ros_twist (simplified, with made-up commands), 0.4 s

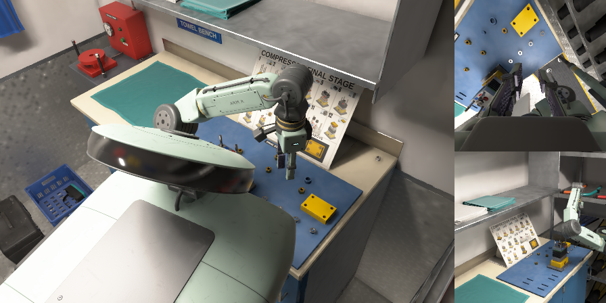R 449 -72 253, 0 0 -100, -81 -59 0, 30. Base. Camera -122 -277 912, 59 40 -70, 48 -87 -9

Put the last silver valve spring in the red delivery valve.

twist: {linear: {x: -0.068, y: -0.165, z: 0.037}, angular: {x: 0.00, y: 0.00, z: 0.06}}
gripper: {position: 0.030}
cmd_vel: {linear: {x: 0.000, y: 0.000}, angular: {z: 0.000}}
